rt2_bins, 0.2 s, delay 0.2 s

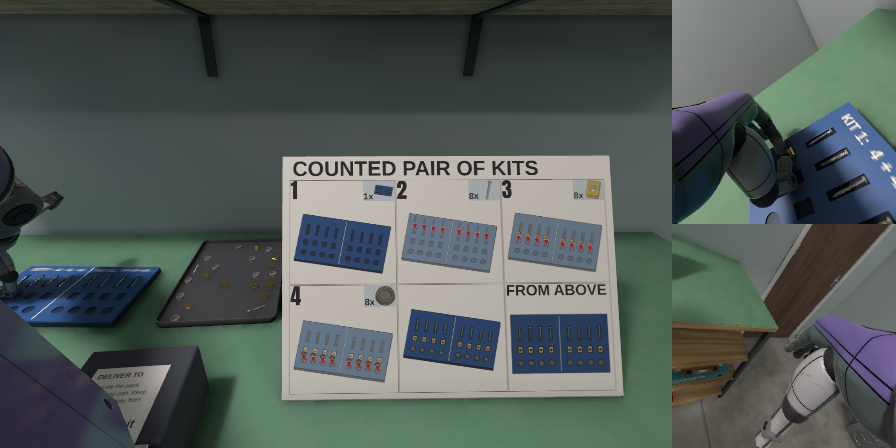R 332 -398 239, 18 0 -98, 98 0 18, 96, tips 15 -12 123, 21 106 124, 4 106 125, -13 107 122. L 84 778 11, -2 3 -100, 73 -69 -3, 1, tips 18 -34 106, 19 -56 108, 7 -44 65, -10 -42 58. Base. Head 45 27. Camera 194 65 369, 63 63 -45, 71 -71 0

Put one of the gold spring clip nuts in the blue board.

0 128 128 128 128 128 128 0 128 128 128 128 128 128 128 128 128 128 128 128 128 128 132 128 128 128 241 128 130 128 128 126 128 128 128 128 128 128 128 128 128 128 128 128
